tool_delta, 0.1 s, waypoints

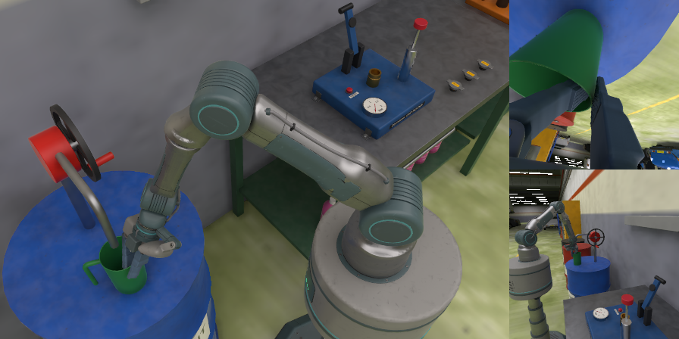R -305 1121 562, -37 87 -33, 72 4 -70, 5. Camera 1242, 1 78 63, 100 -1 0

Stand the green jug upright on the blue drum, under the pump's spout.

R501500501500500500495
